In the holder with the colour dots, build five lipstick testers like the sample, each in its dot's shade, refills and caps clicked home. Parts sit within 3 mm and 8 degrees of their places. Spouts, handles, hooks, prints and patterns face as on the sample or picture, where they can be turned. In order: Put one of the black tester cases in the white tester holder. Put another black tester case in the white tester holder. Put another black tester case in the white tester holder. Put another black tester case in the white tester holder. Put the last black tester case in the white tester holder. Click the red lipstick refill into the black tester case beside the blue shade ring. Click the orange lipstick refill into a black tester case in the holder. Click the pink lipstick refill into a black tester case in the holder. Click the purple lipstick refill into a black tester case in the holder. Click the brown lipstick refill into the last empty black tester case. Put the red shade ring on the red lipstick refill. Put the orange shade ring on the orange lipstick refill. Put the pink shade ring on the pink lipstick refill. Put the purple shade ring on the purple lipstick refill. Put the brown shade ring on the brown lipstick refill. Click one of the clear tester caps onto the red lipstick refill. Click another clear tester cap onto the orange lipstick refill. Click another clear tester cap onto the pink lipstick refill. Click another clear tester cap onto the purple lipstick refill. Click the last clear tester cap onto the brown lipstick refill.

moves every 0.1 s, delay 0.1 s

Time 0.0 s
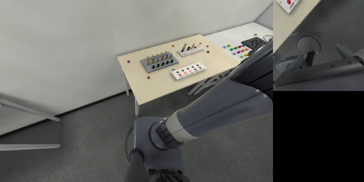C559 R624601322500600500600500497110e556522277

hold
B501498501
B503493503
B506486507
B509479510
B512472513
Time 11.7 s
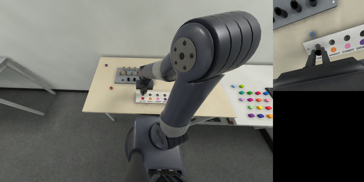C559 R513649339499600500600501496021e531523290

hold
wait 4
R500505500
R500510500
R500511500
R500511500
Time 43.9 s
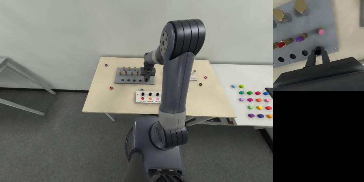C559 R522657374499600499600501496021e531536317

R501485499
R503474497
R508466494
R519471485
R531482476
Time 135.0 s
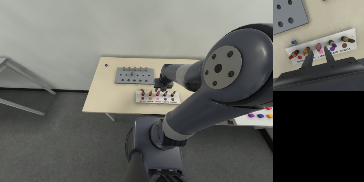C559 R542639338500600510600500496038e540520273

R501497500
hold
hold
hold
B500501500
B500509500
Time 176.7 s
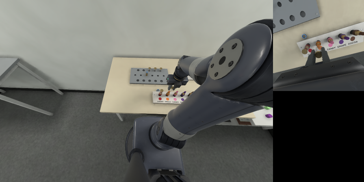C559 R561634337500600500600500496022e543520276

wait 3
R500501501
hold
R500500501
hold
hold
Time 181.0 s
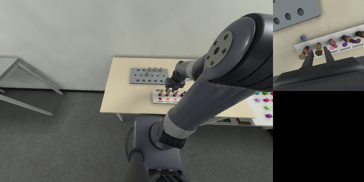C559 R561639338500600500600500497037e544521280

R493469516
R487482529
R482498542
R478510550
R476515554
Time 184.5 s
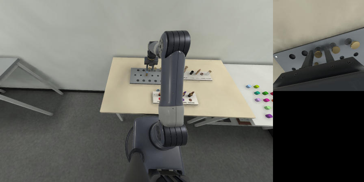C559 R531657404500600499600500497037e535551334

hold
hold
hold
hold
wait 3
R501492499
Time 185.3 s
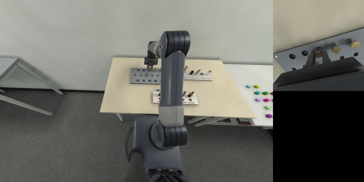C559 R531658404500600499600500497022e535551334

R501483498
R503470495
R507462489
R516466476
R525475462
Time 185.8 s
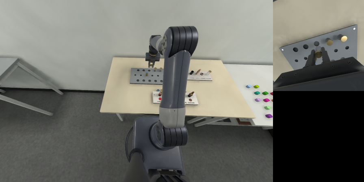C559 R534643399500600499600500497022e537542325

R532483453
R534488449
R535491447
R534492448
R535492448
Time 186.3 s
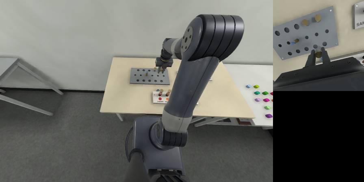C559 R552636372499600500600501497022e544528303

R535492448
R534492449
R534492448
R531494453
R527498460
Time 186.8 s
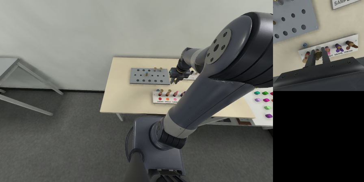C559 R570632345499600500600501497022e546521282

R519504474
R510508487
R504507495
hold
hold
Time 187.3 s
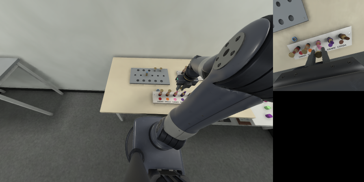C559 R576635337500600499600500497022e547521279

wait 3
R500500501
hold
R500500501
hold
hold
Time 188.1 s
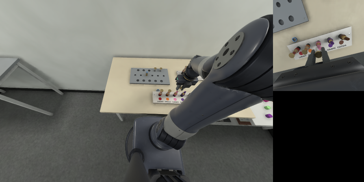C559 R575635337500600499600500497022e547521280

R500504499
R500509499
R500513499
R500515500
R500516500
R500516500
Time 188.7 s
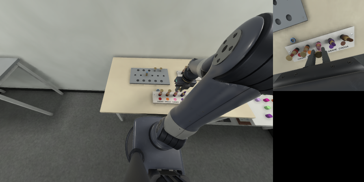C559 R575641337500600499600500497022e549522285

R500515500
R500514499
R500512499
R500513499
hold
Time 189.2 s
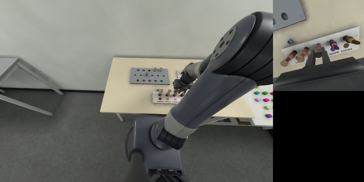C559 R576646338500600500600500497022e551523289

R500514499
hold
hold
R500504499
R500497499
R500495499
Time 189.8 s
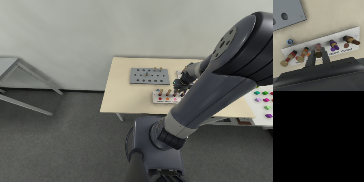C559 R575646337500600500600500497022e551523288

hold
hold
hold
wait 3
R500502500
R500504500
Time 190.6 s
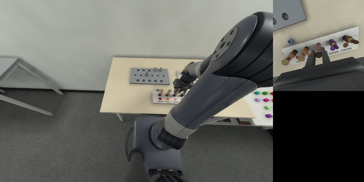C559 R575645337500600499600500497022e550523287

R500504500
R501502500500500500515
hold
hold
R500500499
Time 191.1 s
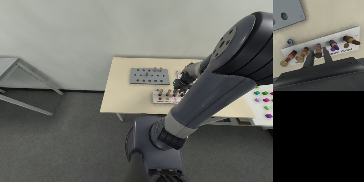C559 R576646337500600499600500497037e551523288

hold
hold
hold
R500493500
R500484500
R499471502
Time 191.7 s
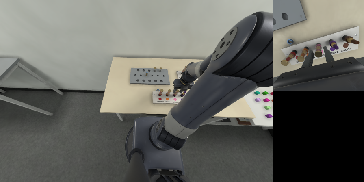C559 R575643337500600499600500497037e549522286

R498463506
R492470516
R486482529
R481498542
R477510550
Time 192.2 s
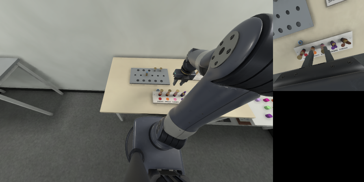C559 R571630347500600499600500497037e546521282

R474515553
R474516553
R475516554
R475516554
R474516554
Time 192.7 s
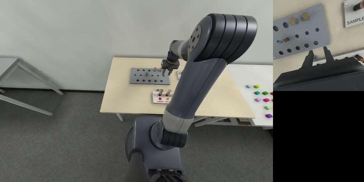C559 R556639379500600499600500497037e546532310

R475515553
R477515548
R481514540
R487512528
R493510515
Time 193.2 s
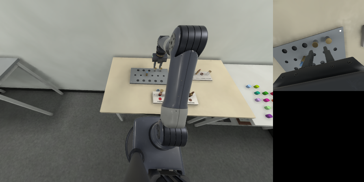C559 R544647402500600498600500497037e541546329

R498505506
hold
hold
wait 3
R500499498
hold
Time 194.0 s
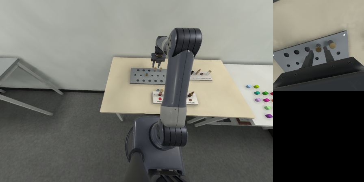C559 R544649404500600499600500497037e541547331

R501499498
hold
hold
R500499499
R500501499
R500505499
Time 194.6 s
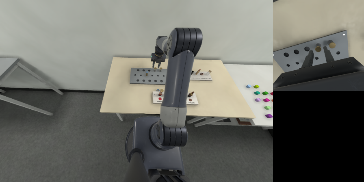C559 R544649403500600499600500497037e541547331

R500512499
R500518499
R500517499
R501512499
R501507499
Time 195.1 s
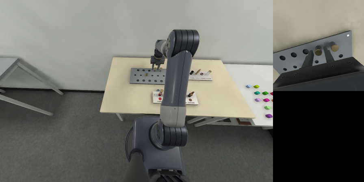C559 R543656403500600499600500497037e541550333

hold
hold
R500499499501500500463
hold
hold
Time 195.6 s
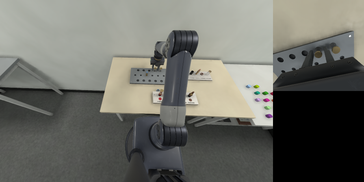C559 R544658403500600500600500497031e541550334

hold
hold
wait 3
R500492499
R501483498
R504471494
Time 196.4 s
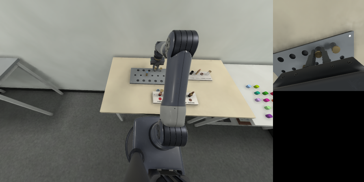C559 R543655403500600500600500497022e541549332

R509463487
R518467473
R527476461
R533484452
R534489450
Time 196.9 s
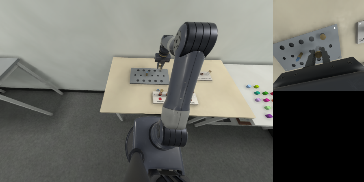C559 R553640390500600501600500497022e546535316

R535491449
R535491449
R535491448
R535491448
R536490449
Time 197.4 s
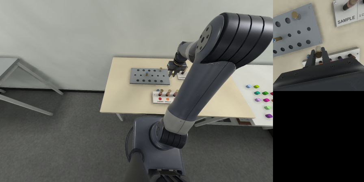C559 R572635362499600501600501497022e550525295

R535491449
R532494453
R528498460
R519504474
R510508487
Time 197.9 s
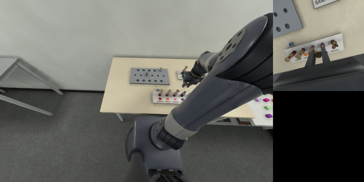C559 R588632338499600501600501497022e551522282

R504506495
hold
hold
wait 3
R500500501
hold
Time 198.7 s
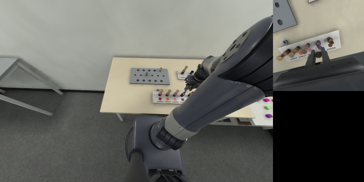C559 R590634336500600500600500497022e552522283

R500500501
hold
hold
R500504499
R500509499
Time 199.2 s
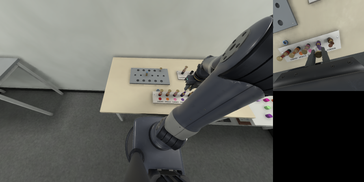C559 R590635337500600500600500497022e552522283

R500513500
R500516500
R500516500
R500516500
R500515500
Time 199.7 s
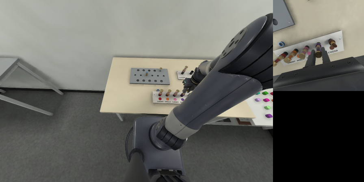C559 R590644337500600500600500497022e556524289

R500514499
R500512499
R500513499
R500514499
hold
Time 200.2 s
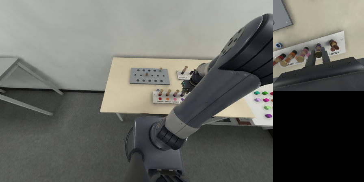C559 R590646337500600501600500497022e557525291

hold
R500505499
R500497499
R500495499
hold
R500498500
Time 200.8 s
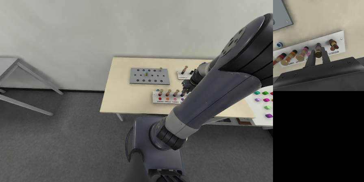C559 R590645336500600500600500497022e556524289

hold
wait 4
R500502500
R500505500
hold
R500501500500500500515
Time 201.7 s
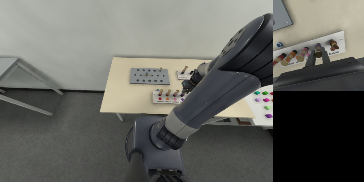C559 R590646336500600500600500497022e557525290

hold
hold
hold
hold
hold
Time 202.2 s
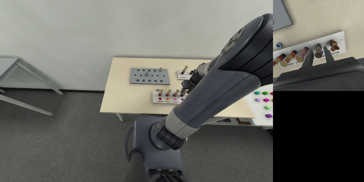C559 R590646337500600500600500497037e557525290

R500493499
R500484500
R499471502
R497464505
R491470516
R485482529
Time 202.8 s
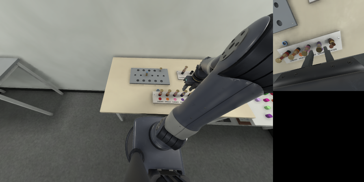C559 R589633339500600500600500497037e551522283

R480499542
R476510550
R473515553
R473515553
R474516553
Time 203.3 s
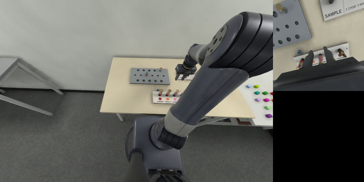C559 R578634360500600499600500497037e552526297

R474516554
R473516554
R474515553
R477515547
R479514541
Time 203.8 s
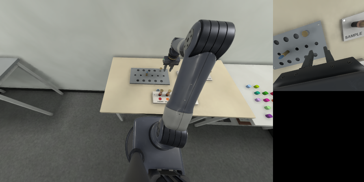C559 R562643392500600499600500497037e549541324

R486512528
R493509515
R498505505
hold
hold
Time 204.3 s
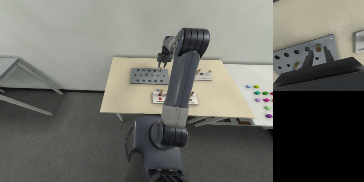C559 R556649403500600500600500497037e547547330

hold
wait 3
R501498498
hold
R500499499
hold
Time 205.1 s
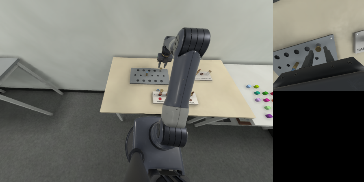C559 R556648403500600500600500497037e547547330

R500500499
R500504499
R500509499
R500515499
R501518499
R501515499
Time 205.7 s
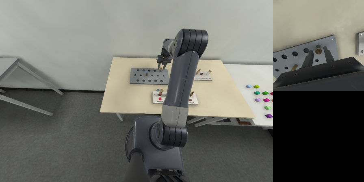C559 R556655403500600500600500497037e547550332

R500509499
R500504499
R500501499
hold
R500499499500500500463
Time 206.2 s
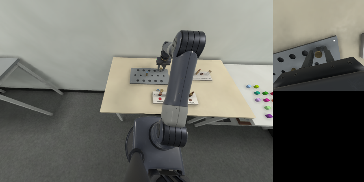C559 R556658403500600500600500497037e548551333

hold
hold
hold
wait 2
R501492499
R501483498
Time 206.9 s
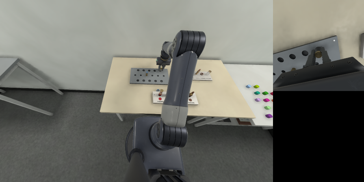C559 R556657403500600500600500497022e548550333

R504471494
R509463487
R519467473
R528477460
R534484452
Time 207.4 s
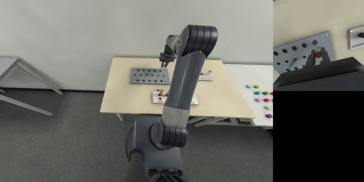C559 R561643397500600500600500497022e549542324

R535489449
R535491449
R536491448
R536491449
R536491450
